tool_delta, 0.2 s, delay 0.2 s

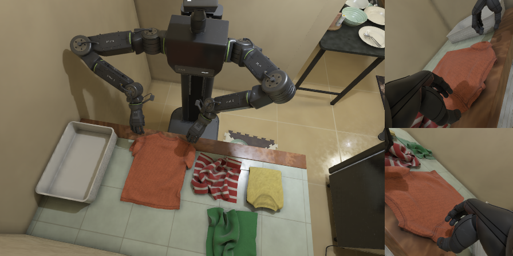R -229 955 495, 7 100 -7, -1 -7 -100, 32, tips 12 17 104, 18 62 105, 3 62 105, -10 62 102, -24 63 92. L 21 957 457, -11 99 -2, 64 8 77, 32, tips 13 -16 104, 17 -61 105, 4 -62 105, -10 -62 102, -23 -64 92. Base. Camera 1909, 2 89 46, 100 -2 0

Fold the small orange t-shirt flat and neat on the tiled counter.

R457546456507499487499t500499500i500501500r500500500l500500500 L465489462490500524501t500500500i500500500m500500500l500500500 B500500500
